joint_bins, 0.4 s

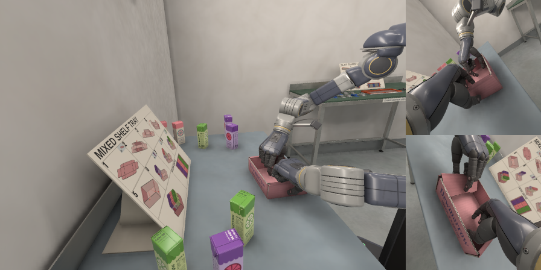R joints 29 54 -77 88 45 -62 13, 529 -18 898, 1 0 -100, 77 64 1, 18, tips 15 25 124, 15 72 125, 7 43 74, -10 40 66, -21 39 60. L joints 38 47 -54 64 97 -79 -78, 535 100 919, 6 -42 -90, -9 90 -43, 18, tips 15 -24 125, 15 -70 126, 7 -44 70, -10 -41 66, -21 -39 60. Torso joints 604. Base. Camera 774 584 1293, 1 -93 -37, -100 2 -7

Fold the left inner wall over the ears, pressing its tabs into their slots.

128 128 128 127 128 128 128 77 128 128 128 128 127 128 128 128 128 128 128 128 128 128 128 124 125 128 123 127 132 123 47 128 128 128 128 128 127 128 127 128 128 128 128 128 128 128 128 128 128 128
